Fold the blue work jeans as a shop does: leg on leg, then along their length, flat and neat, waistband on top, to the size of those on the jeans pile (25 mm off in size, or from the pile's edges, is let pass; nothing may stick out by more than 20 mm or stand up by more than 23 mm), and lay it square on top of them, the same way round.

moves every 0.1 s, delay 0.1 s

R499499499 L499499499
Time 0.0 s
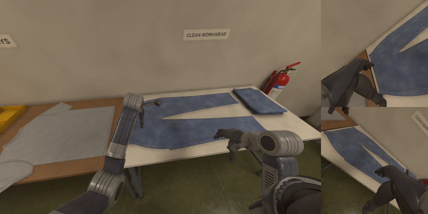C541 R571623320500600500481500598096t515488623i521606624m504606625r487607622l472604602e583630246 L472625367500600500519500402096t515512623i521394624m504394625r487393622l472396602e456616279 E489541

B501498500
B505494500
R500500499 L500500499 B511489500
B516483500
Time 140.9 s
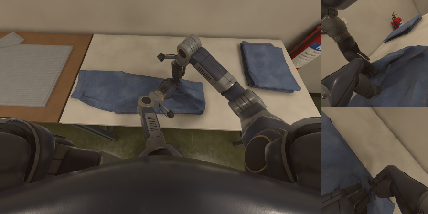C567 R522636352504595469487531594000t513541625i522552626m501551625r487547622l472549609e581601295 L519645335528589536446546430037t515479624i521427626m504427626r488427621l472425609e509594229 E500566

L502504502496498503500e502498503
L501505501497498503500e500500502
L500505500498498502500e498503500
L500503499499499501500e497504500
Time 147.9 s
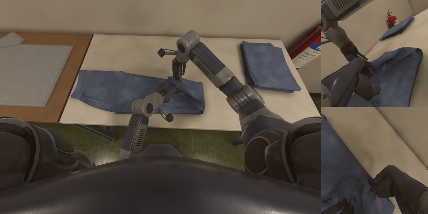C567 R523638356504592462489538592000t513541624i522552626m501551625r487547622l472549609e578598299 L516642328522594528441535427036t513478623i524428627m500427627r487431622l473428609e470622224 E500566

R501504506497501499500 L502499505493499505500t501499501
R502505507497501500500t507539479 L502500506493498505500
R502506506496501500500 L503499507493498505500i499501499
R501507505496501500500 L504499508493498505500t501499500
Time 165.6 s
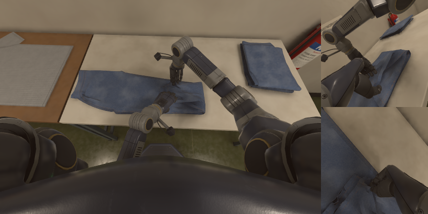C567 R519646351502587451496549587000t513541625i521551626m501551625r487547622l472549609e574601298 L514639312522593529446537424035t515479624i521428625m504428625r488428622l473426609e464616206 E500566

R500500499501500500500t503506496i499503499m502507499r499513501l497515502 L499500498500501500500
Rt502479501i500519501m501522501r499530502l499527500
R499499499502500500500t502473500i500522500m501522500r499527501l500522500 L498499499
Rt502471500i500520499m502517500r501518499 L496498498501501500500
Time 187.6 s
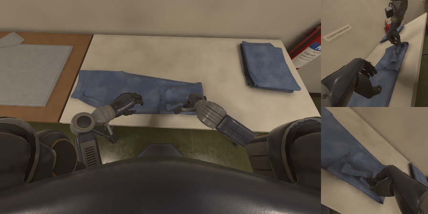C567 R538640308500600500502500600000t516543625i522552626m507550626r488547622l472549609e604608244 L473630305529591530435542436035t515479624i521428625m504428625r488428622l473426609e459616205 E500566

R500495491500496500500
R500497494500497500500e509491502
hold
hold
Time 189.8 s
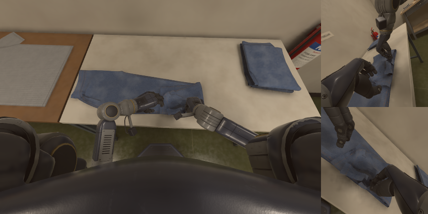C567 R537649308500600500495500600000t516543625i522552626m507550626r488547622l472549609e608604244 L497636307533592519420538453035t515479624i521428625m504428625r488428622l473426609e450622215 E500566

L503501499
hold
hold
hold
L504500499501500501500
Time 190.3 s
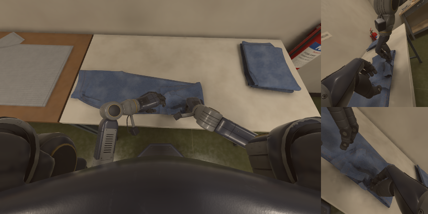C567 R537649308500600500495500600000t516542625i521551626m507550626r488547622l472549609e608605244 L498636307533592519420538454035t515479624i521428625m504428625r488428622l473426609e450623216 E500566

L511500499502499501500
L519501500504498502500
L524503499506497504500
L526504499507496504500
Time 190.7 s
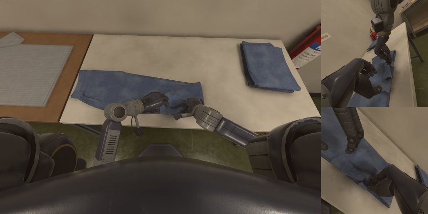C567 R537649308500600500495500600000t516542625i521551626m507550626r488547622l472549609e608604244 L503637308531593522420538454035t515479624i521428625m504428625r488428622l473426609e448623216 E500566

L526505499507496504500
L524508499507497503500
L521511499506498503500
L514516500
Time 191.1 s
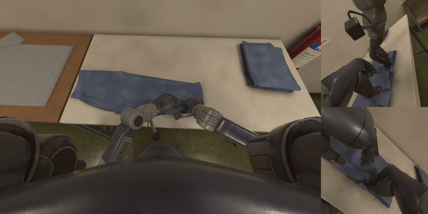C567 R537649308500600500495500600000t516542625i521551626m507550626r488547622l472549609e608605244 L514640308523592533420537453035t515479624i521428625m504428625r488428622l473426609e446622216 E500566

L508519501
L503516500501500499500
L500511499
L499506499
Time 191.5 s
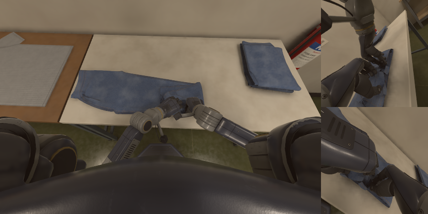C567 R537649308500600500495500600000t516542625i521551626m507550626r488547622l472549609e608604244 L519647309521591536420537454035t515479624i521428625m504428625r488428622l473426609e445623216 E500566

hold
hold
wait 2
L500501499
L500502500
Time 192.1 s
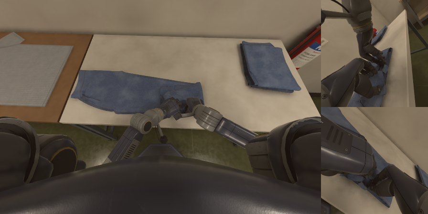C567 R537649308500600500495500600000t516542625i521551626m507550626r488547622l472549609e608604244 L519648309522591536420538454035t515479624i521428625m504428625r488428622l473426609e445622215 E500566

hold
L500501500
L500502500
hold
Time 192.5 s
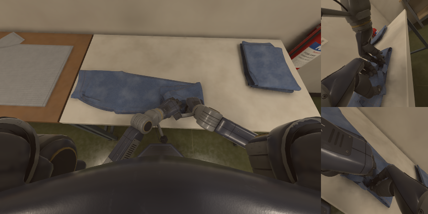C567 R537649308500600500495500600000t516542625i521551626m507550626r488547622l472549609e608604244 L519649309522591536420538454035t515479624i521428625m504428625r488428622l473426609e445623216 E500566

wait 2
L499500500
L500501500
L500502500
hold
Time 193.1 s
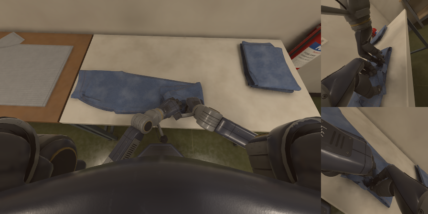C567 R537649308500600500495500600000t516542625i521551626m507550626r488547622l472549609e608604244 L519650309522591536420538454035t515479624i521428625m504428625r488428622l473426609e445623216 E500566

L500501500
L500502500
L500502500
L500502500
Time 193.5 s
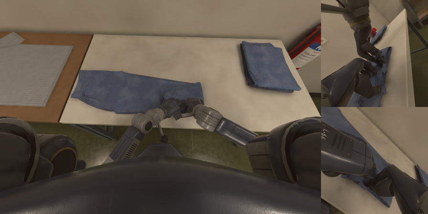C567 R537649308500600500495500600000t516542625i521551626m507550626r488547622l472549609e608605244 L519651310522591536420538454035t515478624i521428625m504428625r488428622l473426609e445623217 E500566

hold
L498501500
L496501501
L495502502t500501500
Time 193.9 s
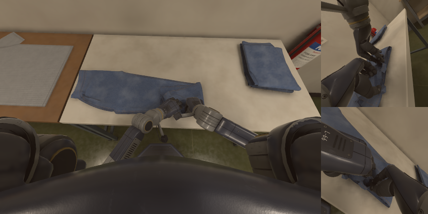C567 R537649308500600500495500600000t516542625i521551626m507550626r488547622l472549609e608605244 L519651310522591536420538454034t515477624i521428625m504428625r488428622l473426609e445623217 E500566

L494502502
L494502502
L494502503t499503500
L494502503t499504501
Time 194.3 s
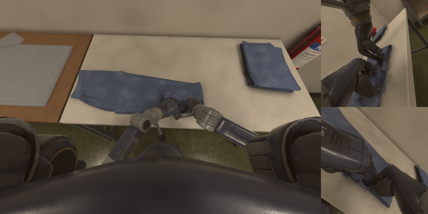C567 R537649308500600500495500600000t516542625i521551626m507550626r488547622l472549609e608605244 L517652311522591536420538454033t516476624i521428625m504428625r488428622l473426609e445623217 E500566

L493502503t498505501
L493502503t498506501
L494503503t498507501
L493503503t498508501
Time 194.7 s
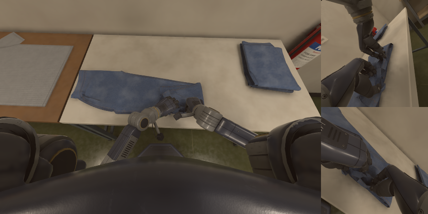C567 R537649309500600500495500600000t516542625i521551626m507550626r488547622l472549609e608605244 L515652312522591536420538454031t516475624i521428625m504428625r488428622l473426609e445623217 E500566

L493502502t497509501
L494503501t497510501
L496503501t497511501
hold
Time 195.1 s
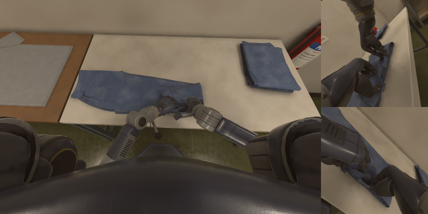C567 R537649309500600500495500600000t516542625i521551626m507550626r488547622l472549609e608605244 L513652313522591536420538454032t516475624i521428625m504428625r488428622l473426609e445623217 E500566

Lt497512501
hold
Lt497513501
hold
Rt504534482i498481491m498490494r499502500l499502500 Lt497513502
Rt501512493i499498498m497503498r500508500l498510501 Lt497513502
Rt500485499i500516500m497519499r499527502l499522501 L498504500t498514501
Rt500475500i500521500m499520500r500526500l500524500 Lt498514501
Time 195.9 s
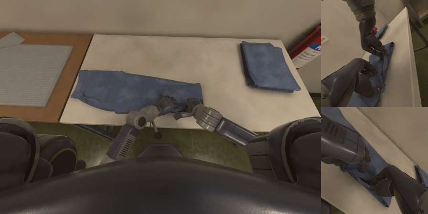C567 R537649309500600500495500600000t515542625i521552626m506551626r487549622l472551609e608605244 L513652313522591536420538454034t515477624i521428625m504428625r488428622l473426609e445623217 E500566

Rt500472500i500520499m499518500 L497504500
Rt500484500m499512500l501509499
Rt500496500i500505499m499506500l501505499 L498504499
Ri500501500 L498504499
